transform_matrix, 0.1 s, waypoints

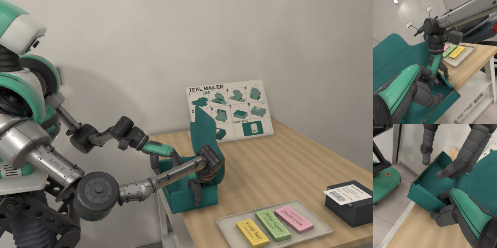R 515 -162 28, 0 -7 -100, -3 100 -7, 4, tips 16 43 122, 22 62 125, 5 62 124, -12 62 121, -28 61 109. L 439 -123 120, 18 -15 -97, -94 27 -21, 27, tips 15 -24 124, 21 -64 125, 4 -67 125, -12 -68 122, -28 -90 109. Base. Camera 271 -985 624, 25 91 -35, 96 -28 -5
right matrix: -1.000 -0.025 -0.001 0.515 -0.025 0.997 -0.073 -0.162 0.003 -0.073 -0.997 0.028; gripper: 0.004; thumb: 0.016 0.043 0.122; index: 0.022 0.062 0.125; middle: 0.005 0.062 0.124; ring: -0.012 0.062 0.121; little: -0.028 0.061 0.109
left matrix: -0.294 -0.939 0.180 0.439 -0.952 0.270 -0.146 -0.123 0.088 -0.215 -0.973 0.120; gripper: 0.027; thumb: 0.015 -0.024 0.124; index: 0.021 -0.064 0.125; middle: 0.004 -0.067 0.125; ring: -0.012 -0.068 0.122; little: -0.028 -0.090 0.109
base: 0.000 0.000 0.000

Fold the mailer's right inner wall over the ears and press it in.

right matrix: -1.000 -0.025 -0.001 0.515 -0.025 0.997 -0.074 -0.162 0.003 -0.074 -0.997 0.028; gripper: 0.000; thumb: 0.018 0.063 0.112; index: 0.020 0.047 0.119; middle: 0.004 0.056 0.122; ring: -0.012 0.061 0.120
left matrix: -0.297 -0.938 0.181 0.441 -0.951 0.273 -0.148 -0.129 0.090 -0.216 -0.972 0.116; gripper: 0.017; thumb: 0.015 -0.028 0.124; index: 0.021 -0.058 0.125; middle: 0.004 -0.061 0.125; ring: -0.012 -0.062 0.122; little: -0.027 -0.090 0.109
